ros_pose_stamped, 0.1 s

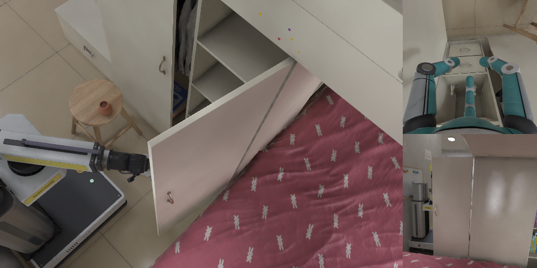R 408 -346 718, 35 4 -94, 51 83 22, 43, tips 0 -30 146, 26 14 147, -25 15 147. Camera 64 -782 2356, 34 22 -91, 69 -72 9
pose: {position: {x: 0.4080, y: -0.3460, z: 0.7177}, orientation: {x: 0.280, y: 0.944, z: 0.069, w: 0.163}}
gripper: {position: 0.0430}
thumb: {thumb_x: 0.0000, thumb_y: -0.0301, thumb_z: 0.1463}
index: {index_x: 0.0256, index_y: 0.0144, index_z: 0.1466}
middle: {middle_x: -0.0251, middle_y: 0.0146, middle_z: 0.1468}

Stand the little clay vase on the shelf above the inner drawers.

pose: {position: {x: 0.4543, y: -0.3182, z: 0.7176}, orientation: {x: 0.323, y: 0.930, z: 0.052, w: 0.169}}
gripper: {position: 0.0631}
thumb: {thumb_x: 0.0000, thumb_y: -0.0411, thumb_z: 0.1463}
index: {index_x: 0.0356, index_y: 0.0204, index_z: 0.1466}
middle: {middle_x: -0.0361, middle_y: 0.0206, middle_z: 0.1468}
